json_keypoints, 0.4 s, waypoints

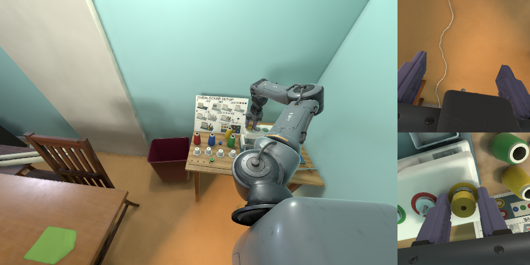R -137 -788 201, 0 0 -100, 99 -13 0, 37. L 463 -7 9, 0 0 -100, 0 -100 0, 94. Base. Head -86 44. Camera 166 -82 799, 5 -72 -69, -100 -7 0
{"right": {"points": [-136.9, -788.4, 320.7, -164.7, -784.5, 200.6, -108.7, -792.1, 200.7]}, "left": {"points": [463.2, -7.2, 129.1, 463.2, -64.2, 9.1, 463.2, 49.8, 9.1]}, "base": [0.0, 0.0, 0.000], "head": [-1.501, 0.765]}

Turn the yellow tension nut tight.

{"right": {"points": [-137.1, -788.7, 320.6, -163.6, -797.8, 200.6, -110.2, -779.2, 200.7]}, "left": {"points": [463.2, -7.1, 129.0, 463.2, -64.1, 9.0, 463.2, 49.9, 9.0]}, "base": [0.0, 0.1, 0.000]}
